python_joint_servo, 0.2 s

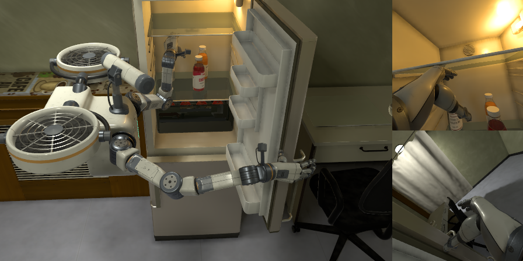R joints 83 45 -54 46 -70 37 -140, 703 -298 1191, 53 83 -18, 84 -53 -1, 96, tips 15 -12 123, 21 106 124, 4 106 125, -13 107 122, -28 104 102. L joints 46 48 16 129 146 102 -146, 304 533 1289, 39 80 -46, 26 -58 -77, 96, tips 15 12 123, 21 -106 124, 4 -106 125, -13 -107 122, -28 -104 102. Torso joints 552. Camera 294 -1293 2011, 4 82 -57, 100 -5 0
right.servo_j([1.452, 0.788, -0.938, 0.797, -1.230, 0.639, -2.435])
right.gripper.move(0.096)
right.move_thumb(0.015, -0.012, 0.123)
right.move_index(0.021, 0.106, 0.124)
right.move_middle(0.004, 0.106, 0.125)
right.move_ring(-0.013, 0.107, 0.122)
right.move_little(-0.028, 0.104, 0.102)
left.servo_j([0.807, 0.838, 0.284, 2.244, 2.541, 1.779, -2.541])
left.gripper.move(0.096)
left.move_thumb(0.015, 0.012, 0.123)
left.move_index(0.021, -0.106, 0.124)
left.move_middle(0.004, -0.106, 0.125)
left.move_ring(-0.013, -0.107, 0.122)
left.move_little(-0.028, -0.104, 0.102)
torso.move(0.552)

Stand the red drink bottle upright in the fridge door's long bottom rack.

right.servo_j([1.457, 0.783, -0.938, 0.785, -1.229, 0.643, -2.439])
left.servo_j([0.816, 0.789, 0.284, 2.239, 2.503, 1.757, -2.570])
left.move_middle(0.005, -0.109, 0.124)
torso.move(0.550)
